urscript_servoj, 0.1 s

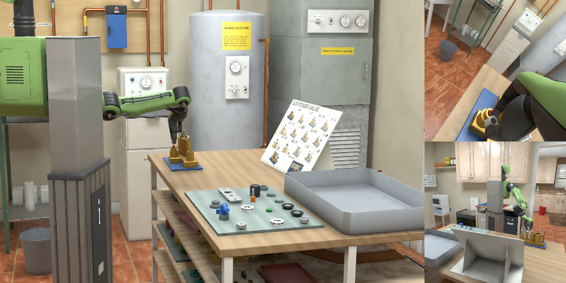R joints 151 133 64 -99 -85, -276 -628 937, 1 -5 -100, 36 -93 5, 5, tips 15 33 124, 15 62 125, 7 44 68, -10 42 60. Torso joints 743. Base. Camera -823 1844 1401, 15 -97 -18, -99 -16 0
servoj([2.6321, 2.3229, 1.1212, -1.7323, -1.4882])
rq_move(243)
set_thumb([0.015, 0.033, 0.124])
set_index([0.015, 0.062, 0.125])
set_middle([0.007, 0.044, 0.068])
set_ring([-0.010, 0.042, 0.060])
set_torso([0.743])
set_base([0.000, 0.000, 0.0000])

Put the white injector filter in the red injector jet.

servoj([2.6233, 2.3186, 1.0987, -1.7152, -1.4809])
rq_move(255)
set_thumb([0.015, 0.037, 0.123])
set_index([0.016, 0.057, 0.124])
set_base([0.000, 0.000, -0.0003])
